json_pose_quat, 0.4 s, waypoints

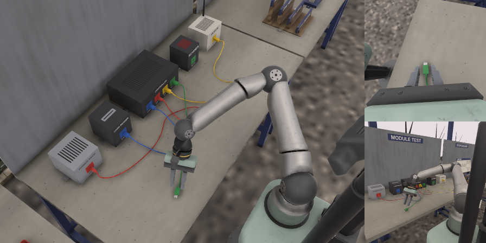R 415 167 59, -18 48 -86, 94 35 0, 29. Camera 73 654 1217, 34 -51 -79, -83 -56 1
{"arm": {"position": [0.415, 0.167, 0.059], "rotation": [0.217, -0.550, -0.792, -0.150], "gripper": 0.029}}

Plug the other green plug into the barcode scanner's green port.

{"arm": {"position": [0.415, 0.167, 0.024], "rotation": [0.215, -0.559, -0.786, -0.153], "gripper": 0.026}}
